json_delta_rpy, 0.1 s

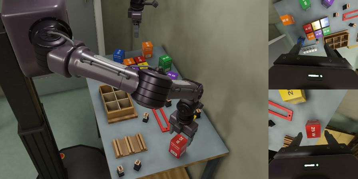R 504 -303 933, 0 0 -100, 48 -88 0, 80. L 477 251 1133, 0 -1 -100, -35 -94 1, 80. Base. Camera 120 -866 1867, 21 68 -71, 96 -29 1

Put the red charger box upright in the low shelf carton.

{"right": {"position": {"x": -0.6, "y": 0.1, "z": -8.9}, "rotation": {"roll": 0.3, "pitch": -0.5, "yaw": 0.0}}}
